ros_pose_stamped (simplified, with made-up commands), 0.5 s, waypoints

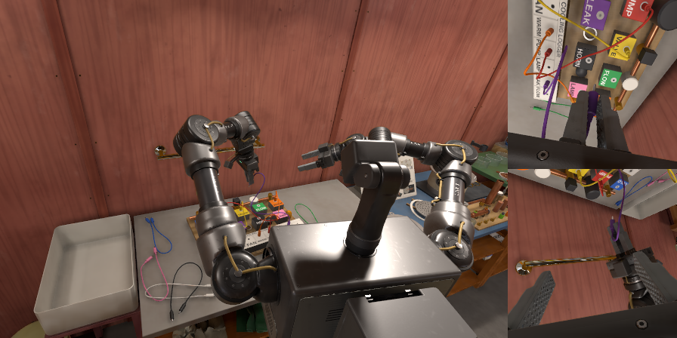R 586 -76 386, 40 76 -51, -89 46 -1, 90. L 627 124 284, 10 -22 -97, 95 31 3, 11. Camera -329 333 922, 84 -19 -51, -18 -98 7
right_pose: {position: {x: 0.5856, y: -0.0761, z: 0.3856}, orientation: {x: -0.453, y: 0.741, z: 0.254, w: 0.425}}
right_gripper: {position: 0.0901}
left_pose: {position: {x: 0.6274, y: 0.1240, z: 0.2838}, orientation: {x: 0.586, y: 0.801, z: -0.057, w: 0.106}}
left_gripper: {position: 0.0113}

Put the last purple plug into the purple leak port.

right_pose: {position: {x: 0.5407, y: -0.2130, z: 0.3308}, orientation: {x: -0.494, y: 0.805, z: 0.171, w: 0.282}}
left_pose: {position: {x: 0.6113, y: 0.1776, z: 0.1962}, orientation: {x: 0.566, y: 0.774, z: -0.168, w: 0.228}}
left_gripper: {position: 0.0000}
